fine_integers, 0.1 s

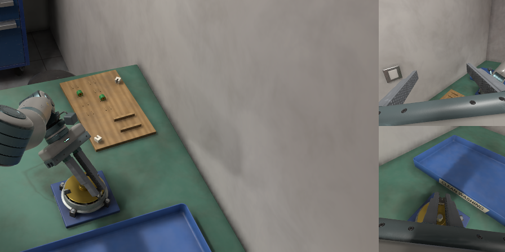R 484 -600 85, 22 -73 -65, -96 -29 0, 15. L 559 -12 463, 55 -83 -7, -83 -55 6, 128. Camera 18 -1344 1222, 51 49 -71, 77 -63 12
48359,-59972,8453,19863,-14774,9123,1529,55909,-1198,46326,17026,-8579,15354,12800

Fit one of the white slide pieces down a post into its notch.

48532,-60103,8019,19857,-14769,9128,990,55917,-1157,46315,17013,-8573,15360,12800
